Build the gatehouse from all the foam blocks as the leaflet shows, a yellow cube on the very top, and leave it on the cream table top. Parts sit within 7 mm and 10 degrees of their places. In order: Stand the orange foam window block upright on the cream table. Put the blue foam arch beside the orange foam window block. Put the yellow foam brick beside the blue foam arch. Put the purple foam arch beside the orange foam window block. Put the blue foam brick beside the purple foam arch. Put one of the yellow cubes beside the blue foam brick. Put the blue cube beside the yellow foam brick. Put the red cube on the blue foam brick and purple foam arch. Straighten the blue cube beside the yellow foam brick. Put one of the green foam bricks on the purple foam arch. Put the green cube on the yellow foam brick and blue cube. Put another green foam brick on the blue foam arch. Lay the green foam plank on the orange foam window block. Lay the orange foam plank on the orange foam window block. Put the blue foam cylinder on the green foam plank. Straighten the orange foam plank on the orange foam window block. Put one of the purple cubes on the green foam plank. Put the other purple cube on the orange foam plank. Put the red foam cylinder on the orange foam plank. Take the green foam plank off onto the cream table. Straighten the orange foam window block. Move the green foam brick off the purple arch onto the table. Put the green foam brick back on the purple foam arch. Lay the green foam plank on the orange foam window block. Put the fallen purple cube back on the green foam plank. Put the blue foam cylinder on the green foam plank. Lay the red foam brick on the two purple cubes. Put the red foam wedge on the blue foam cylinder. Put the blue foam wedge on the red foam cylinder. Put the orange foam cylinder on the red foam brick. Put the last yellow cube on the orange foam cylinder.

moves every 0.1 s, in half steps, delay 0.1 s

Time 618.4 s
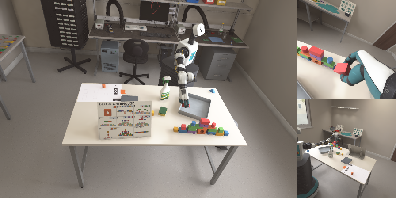C539 R604753546526597499493501400031t516522624i524568625m507568625r490543556l478541551e604736644

B531489512
B526491510
B520493508
B515495506
B509497504
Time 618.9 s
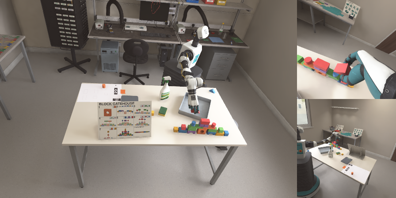C539 R619753532526597500497501400031t515522625i524568625m507568625r490543556l478541551e615736632

hold
hold
hold
hold
hold
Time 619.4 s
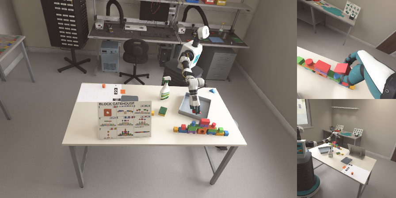C539 R619753532526597500497501400031t515522625i524568625m507568625r490543556l478541551e616736631

hold
hold
hold
R502520503
R507542499
R510556497497500500500
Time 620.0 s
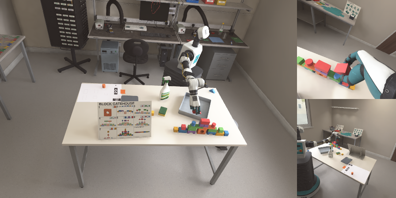C539 R620757532526597500497501400031t515522625i524568625m507568625r490543556l478541551e615738631

R509546495
R504526502t501508498m499497499
R501508504
hold
hold
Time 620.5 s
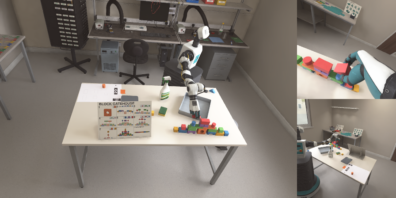C539 R621764531526597499497500400031t515522624i524568625m506568625r490543556l478541551e614743632

hold
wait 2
R501496507
hold
R501496507
hold
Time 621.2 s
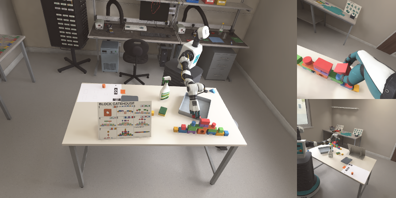C539 R621764531526597499497500400031t515522624i524568625m506568625r490543556l478541551e614744632

hold
R499518506500498500500
R498542507
R496556505
R495554504
R498542504
R499532506
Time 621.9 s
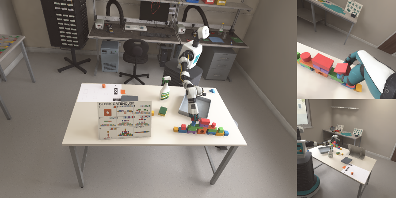C539 R620775530526597500498500400031t515522624i524568625m506568625r490543556l478541551e611750633

R499522506
R499514506
R499506506
hold
hold
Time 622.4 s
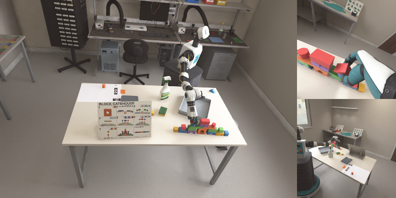C539 R620779530526597499498500400031t515522624i524568625m506568625r490543556l478541551e610752634

Rt500506499i500497499
Rt500502500i500499500m500499500
Rt500499500i500501500m500501500
Rt500497500i500503500m500503500
Rt500495500i500505500m500505500
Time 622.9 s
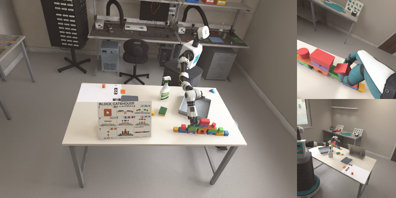C539 R620779530526597499498500400036t515520624i524570625m506570625r490543556l478541551e610752634

Rt500491500i500510500m500511500r500499502l500499502
Rt500495500m500509500r500498506l500498505
Rr500500505l500499504
Rr500500503
Rr500500502l501500502
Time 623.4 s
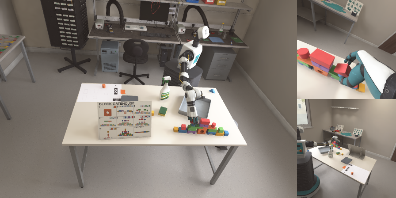C539 R620779530526597500498500400051t515514624i524579625m506580625r490541562l478540556e610752634

R499494506r500500502
R499480506r500500502
R502462509r500500502l500500502
R512440519499508498500r500500502
R524432532500516500500
R544444550500526500500r500499501l501500501
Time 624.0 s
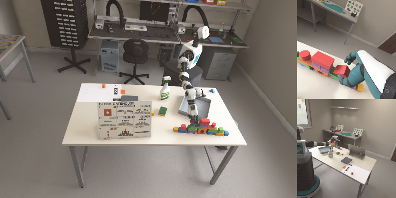C539 R622772532526596498495500400051t515514624i524579625m506580625r490541565l478539559e609752634

R560462565500532500500
R573478575500536500500r500499501
R581480582500540500500
R578482578502538499500
R569482570502534499500
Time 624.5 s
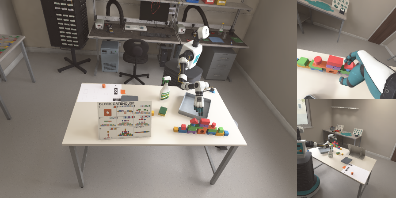C539 R639764548524596490464499407051t515514624i524580625m506580625r490540566l479539560e611765638

R546486550502524499500
R522492526
hold
R500498503
hold
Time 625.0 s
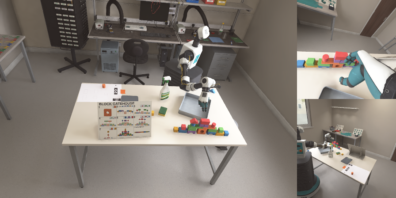C539 R645763554523596487454499411051t515514624i524580625m506580625r490540566l479539560e618768639

B500501500
B497504502
B491511506
B484520510
B479528514
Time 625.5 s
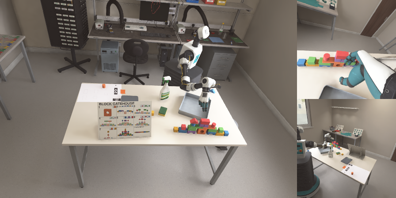C539 R647764557524596489456500410051t515514624i524580625m506580625r490540566l479539560e620768644

B473534517
B469540520
B464545523
B462548525
B459551527
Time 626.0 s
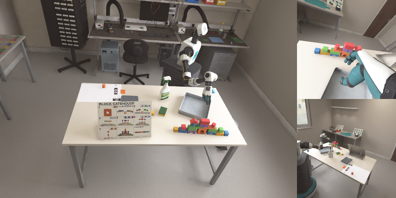C539 R663763584524596490462500407051t515514624i524580625m506580625r490540566l479539560e630768670

B458553527
B456554528
B457553527
B460550526
B463547524
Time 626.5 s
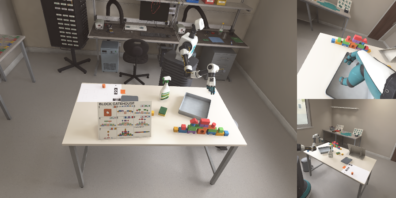C539 R682763627525596492472500404051t515514624i524580625m506580625r490540566l479539560e639768705

B467543522
B471538519
B475531516
B480525513
B487517509
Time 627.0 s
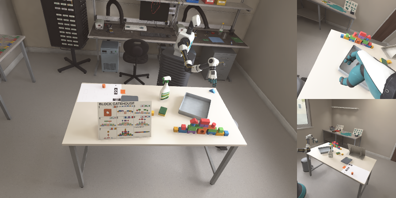C539 R691763653526596494479500402051t515514624i524580625m506580625r490540566l479539560e644768728

B494509504
hold
hold
hold
hold
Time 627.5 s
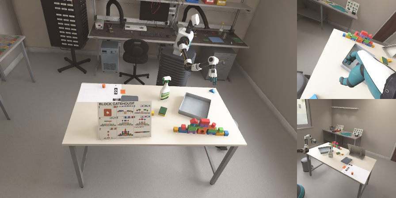C539 R693764655526596495479500402051t515514624i524580625m506580625r490540566l479539560e645768731

hold
hold
hold
R500500504500502500500
R510516520500508500500
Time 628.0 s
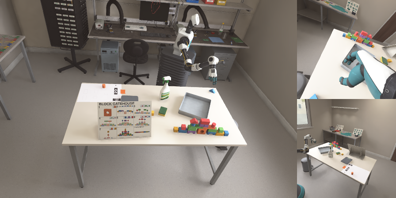C539 R692763656526596494479500402051t515514624i524580625m506580625r490540566l479539560e645768731

R521538539500516500500
R533564558500524500500
R542578569500530500500
R544588575500534500500
R547588576501534502500
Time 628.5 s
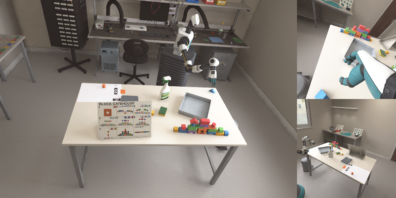C539 R700778668524596489460500408051t515514624i524580625m506580625r490540566l479539560e652781741

R543584573501532502500
R539578568501530502500
R532564556500526500500
R524546542500520500500
R514524524
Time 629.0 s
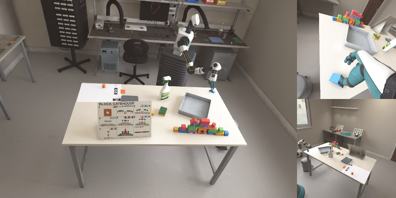C539 R709796682521597484440500420051t515514624i524580625m506580625r490540566l479539560e662790757

hold
R499498503
hold
hold
hold
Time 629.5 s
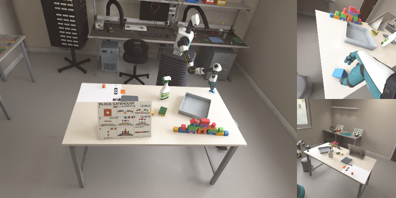C539 R710798683520597484439500421051t515514624i524580625m506580625r490540566l479539560e663791758

hold
hold
R500496500
R499496498
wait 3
R500518506
R502540510
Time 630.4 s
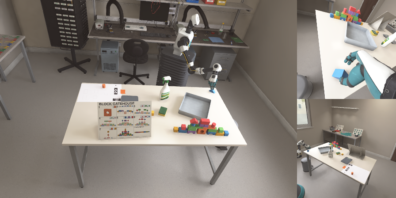C539 R710798683520597484439500421051t515514624i524580625m506580625r490540566l479539560e663791758

R500554511
R500546506
R500536504
R500526504
R499514503
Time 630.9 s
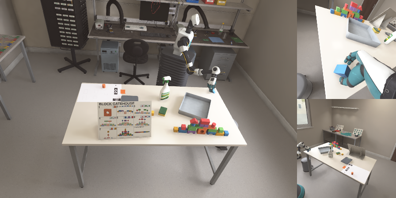C539 R710810684520597484439500421051t515514624i524580625m506580625r490540566l479539560e660795761

hold
hold
R499502503502500499500t500505500i500495500m500496501
hold
Rt500505500i500495500
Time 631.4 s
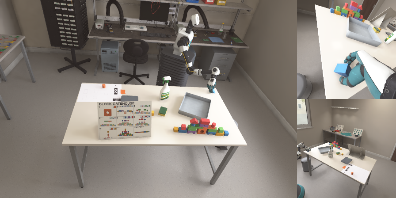C539 R710810684520597484439499421045t515517624i524576625m506578625r490540566l479539560e660795761

R502502504t500504500i500495500m500495500
Rt500504500i500495500
Ri500495500m500495500
Rt500504500i500495500m500496500
Rt500504500i500495500m500496501
